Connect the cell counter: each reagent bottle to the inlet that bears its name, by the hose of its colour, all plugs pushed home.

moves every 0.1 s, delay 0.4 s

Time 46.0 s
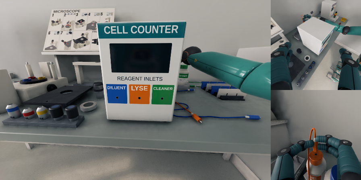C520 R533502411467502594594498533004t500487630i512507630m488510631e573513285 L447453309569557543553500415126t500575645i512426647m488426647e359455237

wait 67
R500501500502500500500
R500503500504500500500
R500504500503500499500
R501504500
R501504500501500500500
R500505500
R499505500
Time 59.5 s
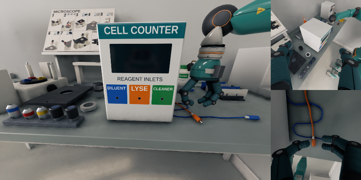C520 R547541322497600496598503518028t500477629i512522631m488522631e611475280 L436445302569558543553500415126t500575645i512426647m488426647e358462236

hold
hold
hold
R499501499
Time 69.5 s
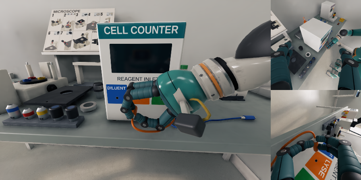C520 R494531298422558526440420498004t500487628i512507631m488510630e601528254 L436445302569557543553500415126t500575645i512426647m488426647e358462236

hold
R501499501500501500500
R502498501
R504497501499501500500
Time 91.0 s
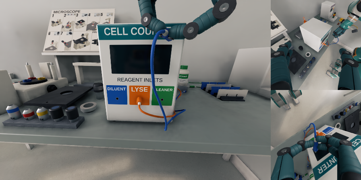C520 R506495292475595516415470543004t500488629i512507630m488510631e594467292 L436446302569558543553500415126t500575645i512426647m488426647e358462235

R477545506499485484500e453501501
R487544508499485489500
R494539509499487493500
R499530507500490496500
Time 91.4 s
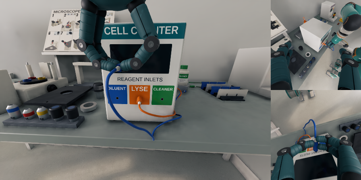C520 R487512293506599512402504520004t500488629i512507630m488510631e557458301 L436445302569557543553500415126t500575645i512426647m488426647e358461235

R501520505500493498500
R501510503
hold
hold
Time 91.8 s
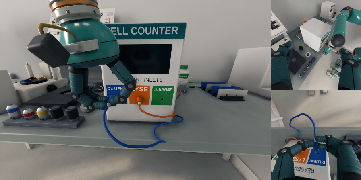C520 R484528296517598513401517503004t500488629i512507630m488510631e549463301 L436445302569558543553500415126t500575645i512426647m488426647e358462235

hold
hold
hold
hold
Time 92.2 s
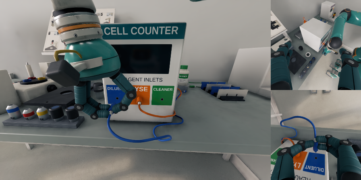C520 R484531297517598513402518498004t500488629i512507630m488510631e548466301 L436445302569557543553500415126t500575645i512426647m488426647e358462235

hold
hold
hold
hold
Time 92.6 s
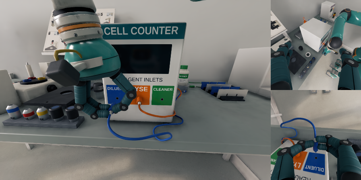C520 R484531297517598513402518498004t500488629i512507630m488510631e548466301 L436445302569557543553500415126t500575645i512426647m488426647e358462235

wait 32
R500500501
R500500503
R500500505499501500500
R501500506
R501499506499501500500
R500500505
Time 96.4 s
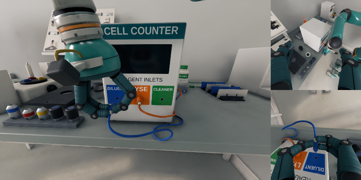C520 R484531297517598513402518498004t500488629i512507630m488510631e548466301 L436445302569557543553500415126t500575645i512426647m488426647e358462235

R500500505500501500500
R500500505
R500500506
R500500506
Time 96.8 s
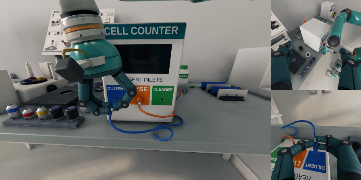C520 R484531300517598512402518500004t500488629i512507630m488510631e549466301 L436445302569557543553500415126t500575645i512426647m488426647e358462235

R501500505
R501500505
R500500505
R500500504
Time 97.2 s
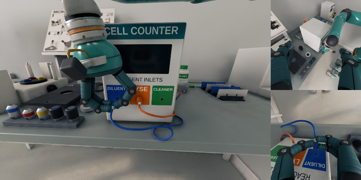C520 R484531302517598512402518500004t500488629i512507630m488510631e549466301 L436445302569557543553500415126t500575645i512426647m488426647e358462235

R500500504
R500499504
R501498505500500500500
R501499507
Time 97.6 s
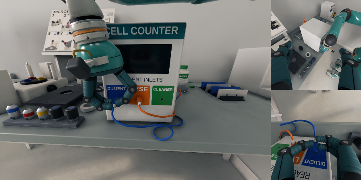C520 R484531304517598512402518500004t500488629i512507630m488510631e549466301 L436445302569557543553500415126t500575645i512426647m488426647e358462235

R501499508
R501499509
R501499510
R501499511
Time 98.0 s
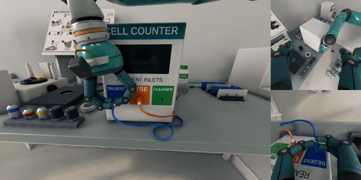C520 R484531305517598511402518500004t500488629i512507630m488510631e549466301 L436445302569557543553500415126t500575645i512426647m488426647e358462236

R501499513
R501499514
R502499515
R502499517
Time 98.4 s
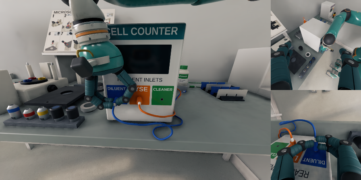C520 R484531306517598511402517499004t500488629i512507630m488510631e549466301 L436445301569557543553500415126t500575645i512426647m488426647e358462236

R502500515
R502500517
R501500502500500500500
R501500501501501500500
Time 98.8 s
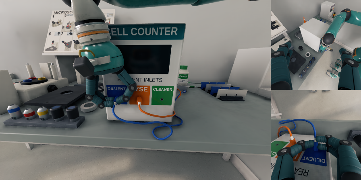C520 R484531307517598511402517499004t500488629i512507630m488510631e549466301 L436445302569557543553500415126t500575645i512426647m488426647e358462236

hold
hold
R501501503500500500500
hold
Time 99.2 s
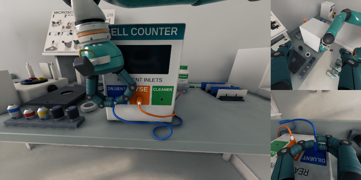C520 R484531307517598511402517499004t500488629i512507630m488510632e549467302 L436445302569557543553500415126t500575645i512426647m488426647e358462236

R501500502
R501500500501501500500
hold
hold
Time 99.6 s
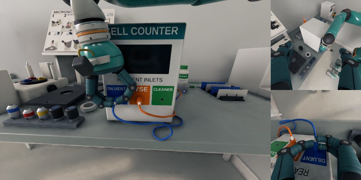C520 R484531307517598511402517500004t500488629i512507630m488510632e549467301 L436445302569557543553500415126t500575645i512426647m488426647e358462236

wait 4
R501499499t500524481i500481487m500477484
Rt500514490i500492493m500488491
R501498499t500498498i500506499m500503497
R500496498t500491500i500513501m500509499
R499490496501499501500t500490501i500513501m500510499
R500483494501498502500t500491501m500509500
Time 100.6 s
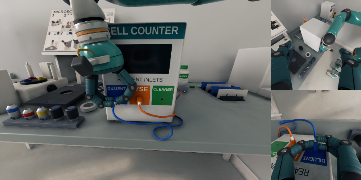C520 R484531307517598511402517500004t500488629i512507630m488510632e549466301 L436445302569557543553500415126t500575645i512426647m488426647e358462235

R506476492502496504500t500497500i500504500m500504500
R513470491503494507500t500498500i500502500m500502500
R524465491502492511500m500501500
R533463491499492513500i500501500e559485493
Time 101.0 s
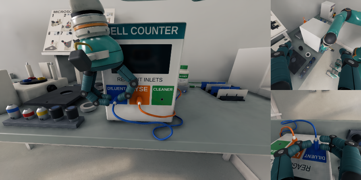C520 R484528305516598512401516499021t500480629i512518630m488518630e550465301 L436445302569557543553500415126t500575645i512426647m488426647e358462235

R535461492495496511500i500501500
R532458492491502507500
R525455493488510503500
R518452495488516500500
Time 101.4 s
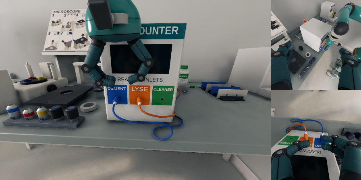C520 R492514302502599516401504490027t500477629i512521630m488522630e562460301 L436445302570557543553500415126t500575645i512426647m488426647e358462235

R511455498490522497500
R506460502494526495500e494464493
R502465507498527495500e492459490 Le500501501
R501470511501527495500e490466491
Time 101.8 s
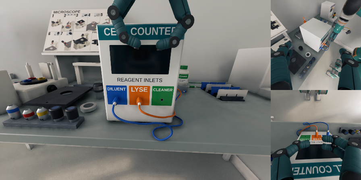C520 R504496299494600503400494498028t500477629i512522631m488522630e581453296 L436446302569557543553500415126t500575645i512426647m488426647e358462235

R502475517504527495500e489472492
R505481524506526495500e492473490
R509483529506522497500e496479491
R511487531505518499500e499490495
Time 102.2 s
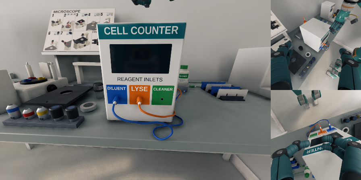C520 R507479300500600498407501536028t500477629i512522631m488522630e580439293 L436445302569557543553500415126t500575645i512426647m488426647e358462236

R511493527504512500500
R509496519503506500500
R505498510501502500500
R502499503
